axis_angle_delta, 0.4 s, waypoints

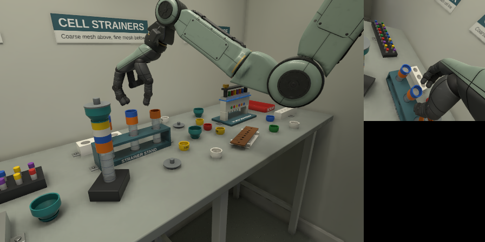R 438 464 184, 0 0 -100, 49 87 0, 53, tips 19 20 148, 31 92 150, 8 92 150, -14 51 73. Base. Camera -181 452 320, 92 -20 -33, -22 -98 -3

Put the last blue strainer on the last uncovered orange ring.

position: 0.5 -15.8 2.6; rotation: -0.03 0.02 -1.00 5.4; gripper: 5.4; thumb: 0.0 -0.1 0.0; index: 0.0 0.1 0.0; middle: 0.0 0.1 0.0; ring: 0.0 -0.2 0.7
base: 0.0 0.0 0.0
